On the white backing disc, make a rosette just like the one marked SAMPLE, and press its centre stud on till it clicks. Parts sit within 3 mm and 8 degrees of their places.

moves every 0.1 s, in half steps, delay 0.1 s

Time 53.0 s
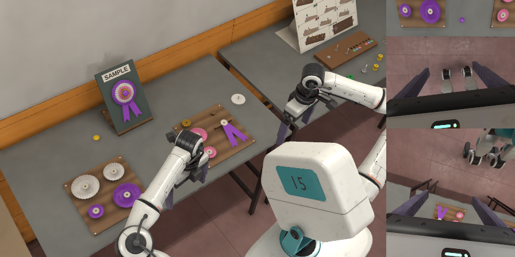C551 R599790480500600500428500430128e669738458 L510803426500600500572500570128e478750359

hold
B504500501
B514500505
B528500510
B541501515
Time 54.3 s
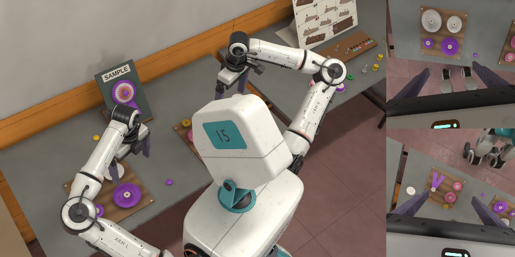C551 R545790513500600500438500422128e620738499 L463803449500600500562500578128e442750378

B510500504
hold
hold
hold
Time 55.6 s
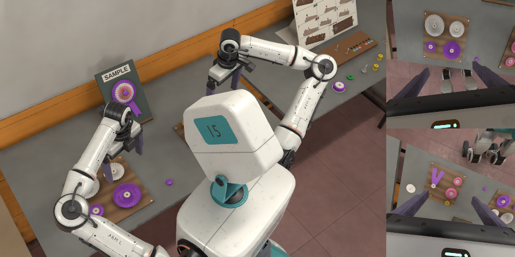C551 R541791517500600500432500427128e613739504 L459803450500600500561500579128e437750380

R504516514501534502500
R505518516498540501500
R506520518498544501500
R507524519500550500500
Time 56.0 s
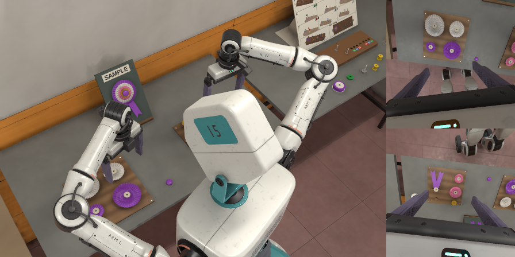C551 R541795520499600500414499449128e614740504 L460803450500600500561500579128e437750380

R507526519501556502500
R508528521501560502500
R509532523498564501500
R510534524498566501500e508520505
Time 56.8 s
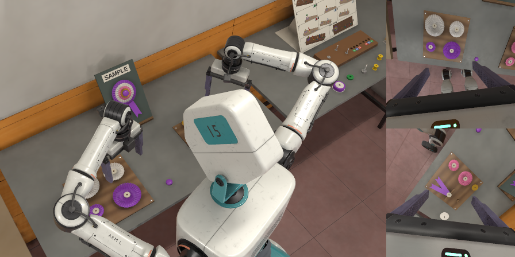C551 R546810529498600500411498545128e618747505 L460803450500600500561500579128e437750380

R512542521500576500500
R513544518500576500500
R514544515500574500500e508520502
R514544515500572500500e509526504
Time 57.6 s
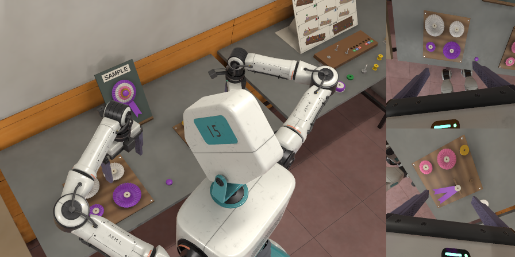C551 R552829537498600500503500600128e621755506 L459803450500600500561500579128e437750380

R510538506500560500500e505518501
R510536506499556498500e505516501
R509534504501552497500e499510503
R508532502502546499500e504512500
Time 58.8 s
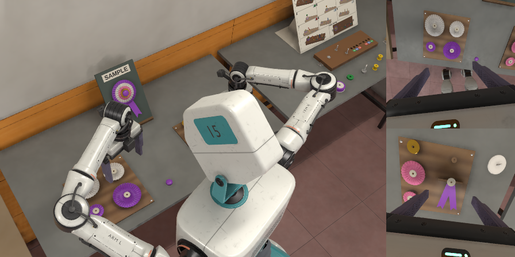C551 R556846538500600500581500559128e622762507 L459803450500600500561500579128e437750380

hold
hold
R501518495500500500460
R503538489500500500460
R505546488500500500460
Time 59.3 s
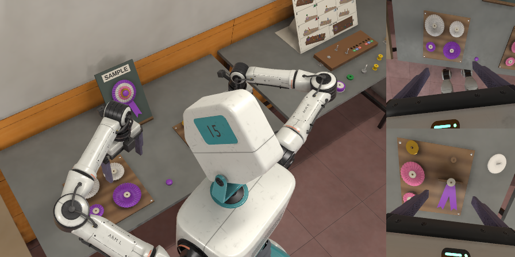C551 R556848538500600500581500558128e623762507 L460803450500600500561500579128e437750380

R505540488
R500524493500500500460
R499508498500500500479
hold
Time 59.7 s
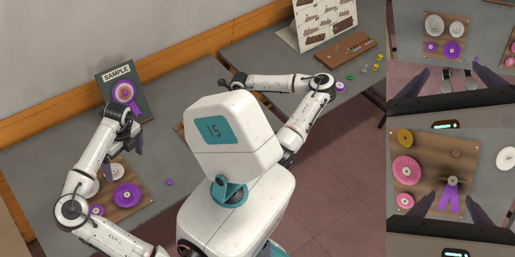C551 R557856536500600500581500558088e622764507 L460803450500600500561500579128e437750380

hold
hold
hold
R500510500
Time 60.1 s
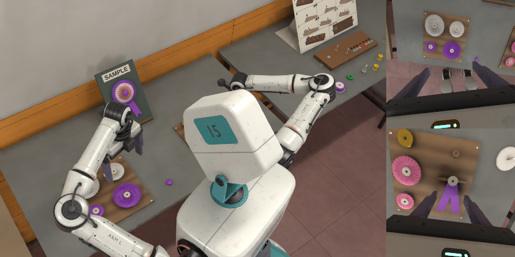C551 R557856536500600500581500558079e622765507 L459803450500600500561500579128e437750380

R500522500
R500524500
R501518502
R500510500
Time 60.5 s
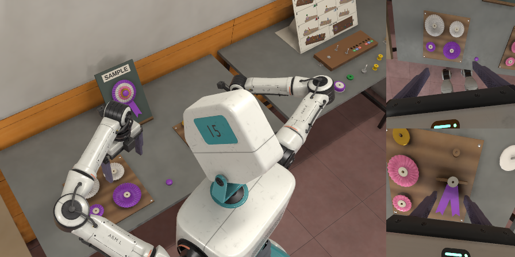C551 R557861536500600500581500558079e622767508 L460803450500600500561500579128e437750380

hold
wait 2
R500502500
R500504500
R500508500
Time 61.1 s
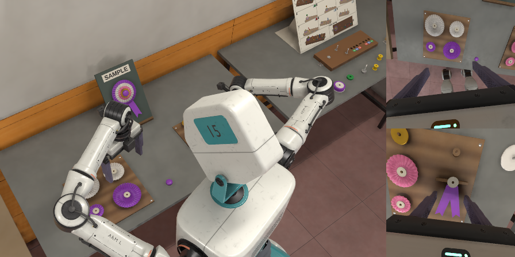C551 R557862536500600500581500558079e622768508 L459803450500600500561500579128e437750380

R500510500
R500512500
R502512499
R500500500
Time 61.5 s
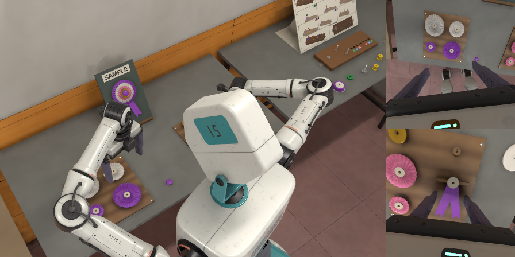C551 R557863536500600500581500558079e622770508 L460803450500600500561500579128e437750380

R502500499
hold
hold
hold
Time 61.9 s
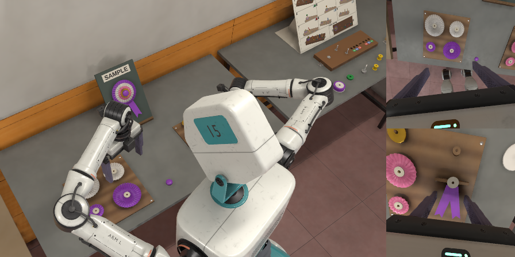C551 R557863536500600500581500558079e622770508 L460803450500600500561500579128e437750380

hold
R500496500
R500492500500500500466
hold
R500498500
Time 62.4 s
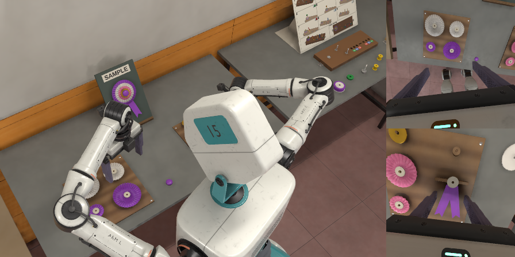C551 R557862536500600500581500558079e622769508 L460803450500600500561500579128e437750380

hold
hold
hold
R500498500
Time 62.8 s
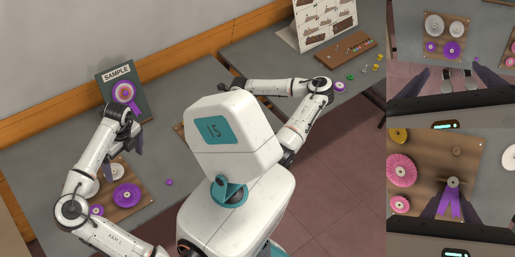C551 R557862536500600500581500558054e622769508 L460803450500600500561500579128e437750380

R500492500
R500484500
R500472500
R500464500
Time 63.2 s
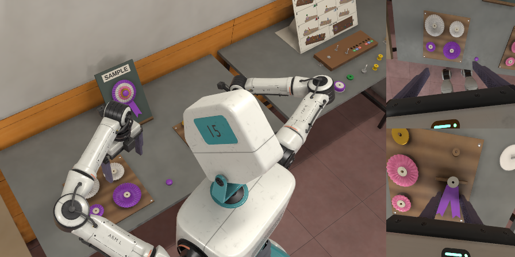C551 R557860536500600500581500558054e622767508 L460803450500600500561500579128e437750380

R500468500
R500478500
R500488500
hold
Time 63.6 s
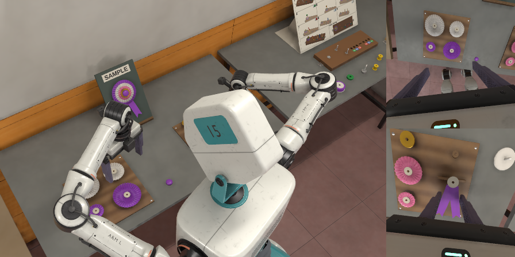C551 R557854536500600500581500558054e623762507 L460803450500600500561500579128e437750380

hold
hold
R508502518499500498500
R519502540496500498500
R530504563496500498500
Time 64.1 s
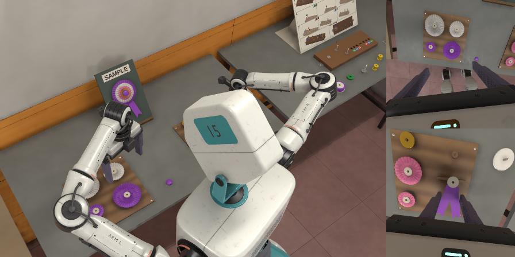C551 R558853537500600500581500558054e622763507 L459803450500600500561500579128e437750380

R539506582495500496500
R544506590494500494500
R548508593496502493500
R547508591496502493500
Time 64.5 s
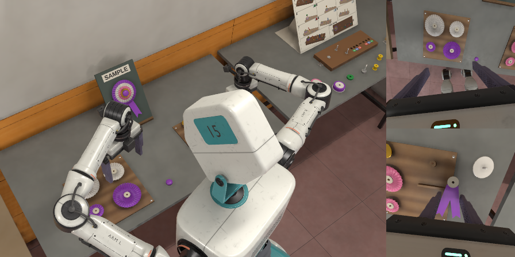C551 R566854554502600495581501558054e621780509 L459803450500600500561500579128e437750380

R540506583496500493500
R528512560499500494500
R517516536500500496500
R508512518
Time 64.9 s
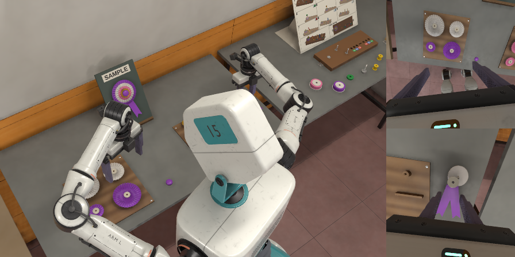C551 R574856571505599490582501557054e608795513 L459803450500600500561500579128e437750380

hold
hold
hold
hold
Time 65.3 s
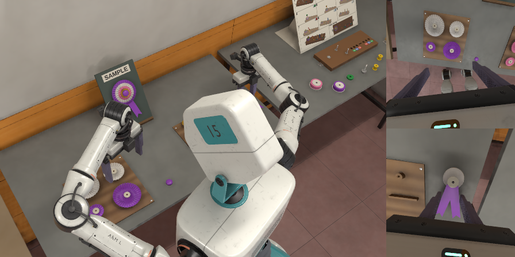C551 R575858573506599490582500557054e606796514 L459803450500600500561500579128e437750380

hold
R500502504
R501506506
R499508503
R498510501
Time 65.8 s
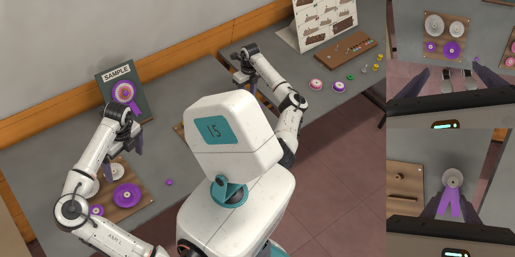C551 R576859574506599490582500557054e605796514 L459803450500600500561500579128e437750380

R498512501
R500512500
R500514500
R500514500
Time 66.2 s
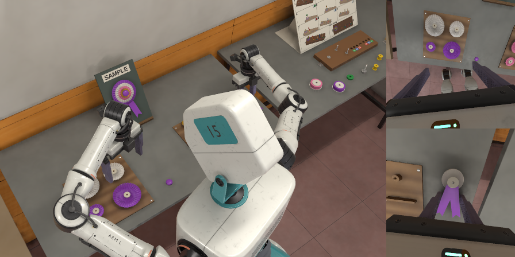C551 R576861574506599490582500557054e605797514 L460803450500600500561500579128e437750380

R500510500
R500510500
R500512500
R500510500
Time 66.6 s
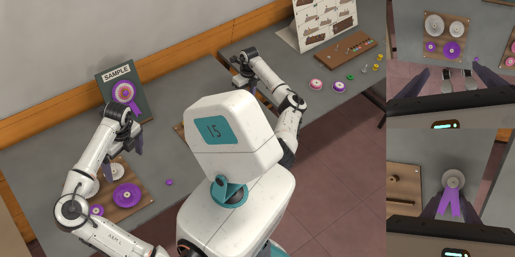C551 R575864574506599490582500557054e605798513 L460803450500600500561500579128e437750380

hold
R500502500
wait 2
R502502499500500500513
hold
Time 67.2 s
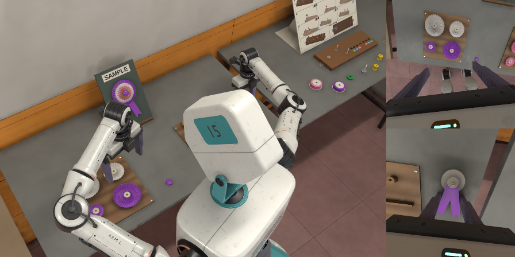C551 R575865574507599490582500557054e605798513 L459803450500600500561500579128e437750380

hold
hold
hold
hold
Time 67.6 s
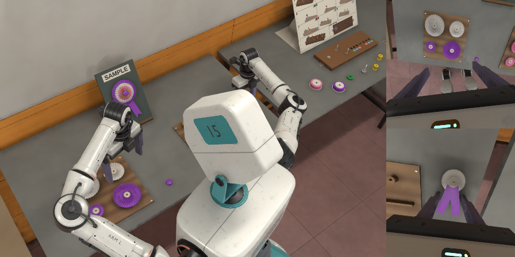C551 R575865574507599491582500557067e605798513 L459803450500600500561500579128e437750380

R500496500 L498500497
R500482500 L488500484
R496464498500500500540 L475500469
R484442484500500500540 L459500450
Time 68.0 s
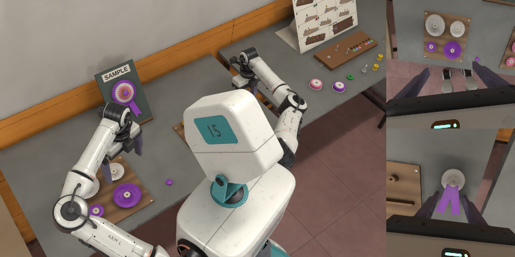C551 R576863574507599490582500557067e605797513 L458803449500600500561500579128e436750378

R467436468500500500534 L450500434
R449454449 L443500427
R434478435501500502500 L442500425
R428492429e513496495 L442500425
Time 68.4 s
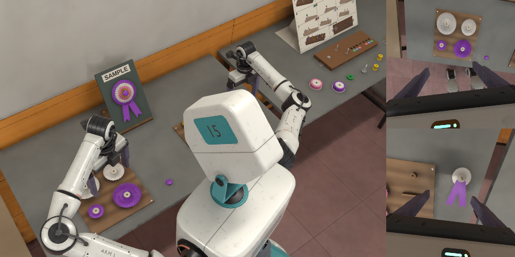C551 R568851567507599491582499557122e608794513 L448803435500600501561500579128e431753363

R427500427499500503500e502500499 L441500423
R426502425499500503500 L439500424
R426502425e488510503 L443500427
R426502425501500502500e478512506 L445500430e505508434
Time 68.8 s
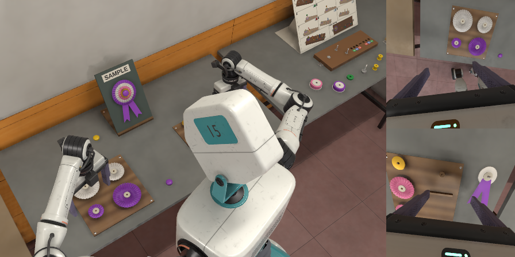C551 R552850551506600493582499557122e609794513 L435803418500600501561499579128e429756345

R425500428e470512508 L452500438
R425500428499500503500e464512510 L463500452
R425500428499500503500e460508512 L476500470
R427500427501500502500e454506513 L489500486
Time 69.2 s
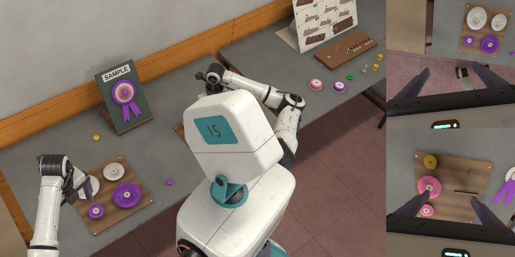C551 R536850534505600494582499557122e602797514 L424803404500600501561499579128e430758333

R427500427e449506512
R427500427499500503500e443506510
R427500427e439502510
R427500427501500502500e431500508
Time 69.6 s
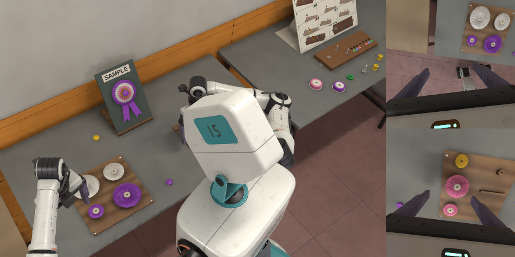C551 R520850518504600495582499557122e590798517 L423803403500600500561500579128e430758331

R427500427502500503500e429496505
R427500427e425490502
R428500429e419494497
R427500427501498502500e415498490
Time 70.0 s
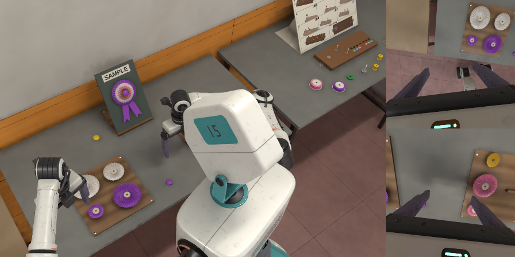C551 R503850501503600497582499557122e574797518 L423803403500600500561500579128e430758331

R427500427e415492485
R427500427502500503500e415496478
R428500429e416500471
R428500429
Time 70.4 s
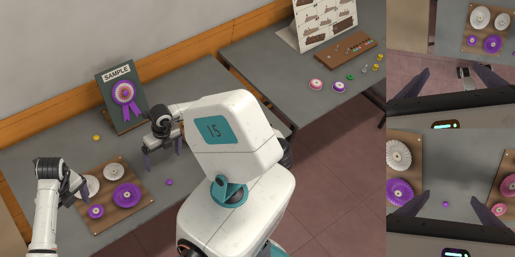C551 R487850485502600498582499558122e554796515 L423803403500600500561500579128e430758331

R425498428501500502500
R427500427502500503500
R428502429
R430506432502500503500
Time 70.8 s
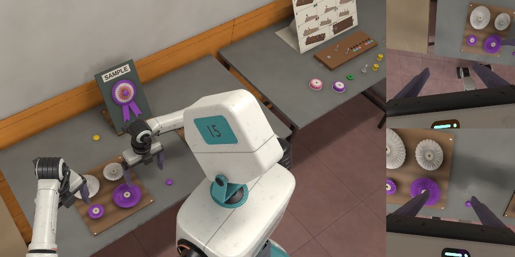C551 R471851469502600499582499557122e535796505 L423803403500600500561500579128e430758331

R438512439
R460522459
R479524480
R491514493
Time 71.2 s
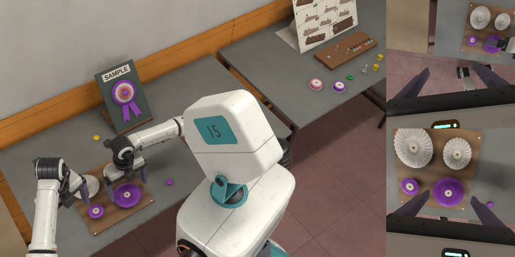C551 R458853456501600500582499557122e522796493 L423803402500600500561500579128e430758331

R499504498
hold
hold
R500512504
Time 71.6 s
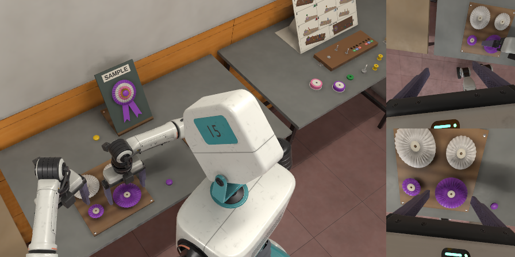C551 R457855455500600500582500557122e521797492 L423803403500600500561500579128e430758331

R499524505
R500524504
R501516502
R500508500
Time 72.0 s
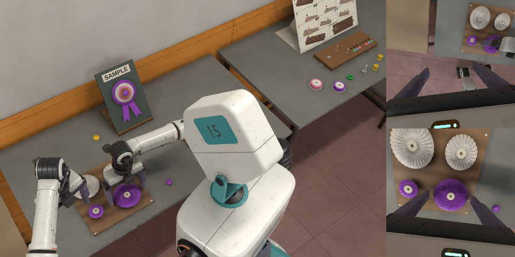C551 R457859455500600500582500557122e522799492 L423803403500600500561500579128e430758331

R500504500
hold
R500500500500500500474
hold
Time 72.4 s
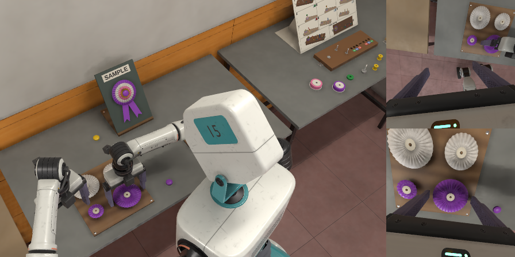C551 R457860455500600500582500557122e522799492 L423803403500600500561500579128e430758331

hold
hold
hold
hold
R500498500
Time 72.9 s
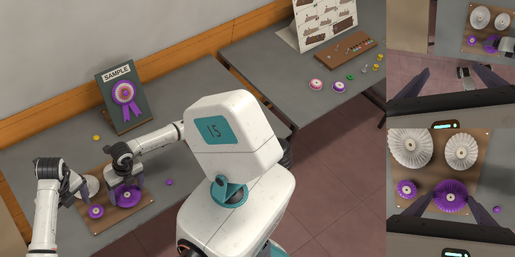C551 R457860455500600500582500557103e522799492 L423803403500600500561500579128e430758331

R500484500
R503468505
R520460523
R540458544
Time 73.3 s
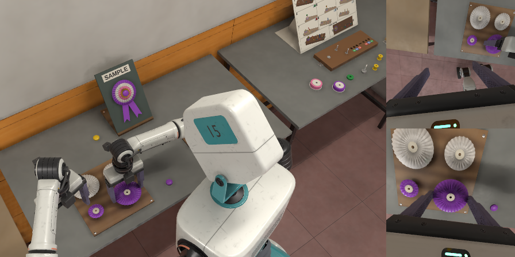C551 R458855457500600500582500557103e522797493 L423803403500600500561500579128e430758331

R555472563
R564488574
R569498578
R568500576
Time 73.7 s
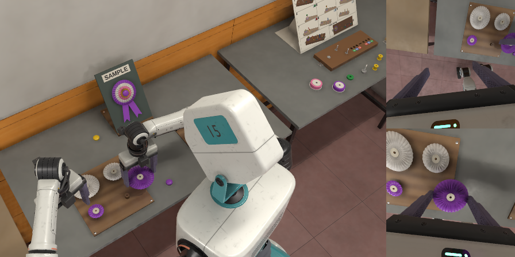C551 R470850471499600500582501557103e534796504 L423803403500600500561500579128e430758331

R568502576
R569502578
R569500578
R568500576
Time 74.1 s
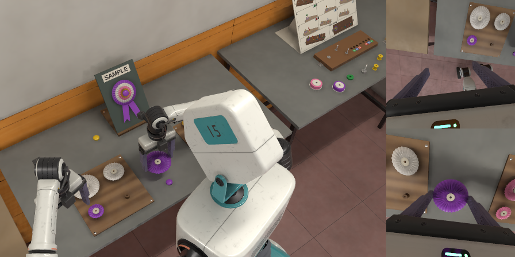C551 R486850489500600500582500558103e553795515 L423803403500600500561500579128e430759331

R568500576
R568500576
R566500577
R567500579
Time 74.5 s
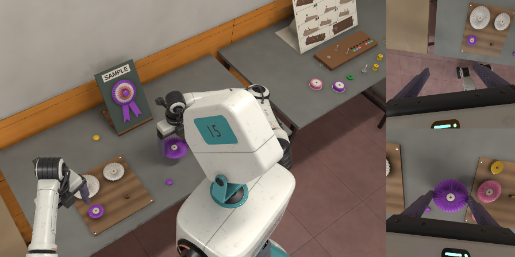C551 R501850506500600500582500558103e572793520 L423803403500600500561500579128e430759331

R569500578
R568500576
R568500576
R567500579502500499500
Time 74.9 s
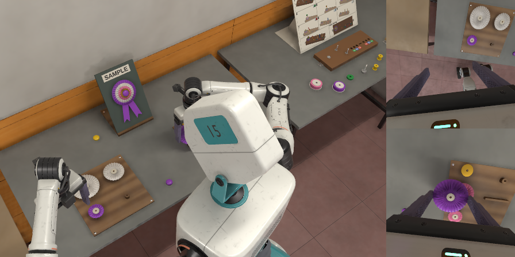C551 R516851523500600500582500558103e589789520 L423803403500600500561500579128e430758331

R567500579
R568500576
R568500576
R567500579
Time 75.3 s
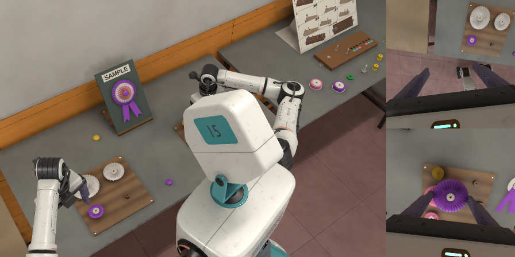C551 R531850541500600500582500558103e601785518 L423803403500600500561500579128e430758331

R569500578
R569500578
R568500576
R568500576
